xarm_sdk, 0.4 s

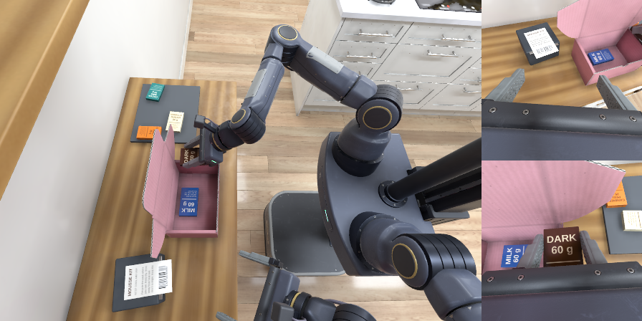R 611 -95 984, 73 3 -68, 4 -100 0, 54. L 476 243 1069, 76 -31 -58, -38 -93 0, 110. Base. Camera 502 222 1614, -7 -43 -90, -100 1 7
right.set_servo_cartesian([610.7, -95.4, 983.9, -179.6, -47.0, 1.8])
right.set_gripper_position(417)
left.set_servo_cartesian([475.6, 242.7, 1069.3, -179.8, -54.8, -22.3])
left.set_gripper_position(850)
base.move(0.0, 0.0, 0.0)

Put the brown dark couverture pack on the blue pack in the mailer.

right.set_servo_cartesian([619.7, 0.0, 985.2, -180.2, -43.4, 0.4])
right.set_gripper_position(356)
left.set_servo_cartesian([475.5, 243.3, 1069.2, -179.8, -54.9, -22.3])
base.move(-0.1, -0.2, 0.0)
